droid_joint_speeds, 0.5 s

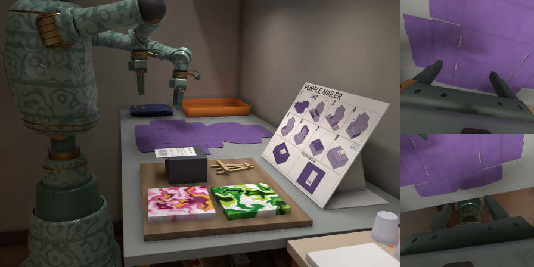R joints 110 19 -107 124 -110 86 -104, 320 -41 1029, 0 0 -100, 3 -100 0, 79. L joints 84 22 -92 83 -127 104 -151, 483 95 939, -12 1 -99, 1 -100 -1, 110. Torso joints 373. Base. Camera 265 -1495 1237, 19 95 -26, 98 -20 1

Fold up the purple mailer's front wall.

[-0.56, -0.39, -0.41, -0.20, -0.62, -0.29, 0.43, 0.45, -0.26, -0.81, -0.01, -1.33, 0.04, -0.19, -0.42, 0.00, 0.000, 0.000, 0.000, 0.000]
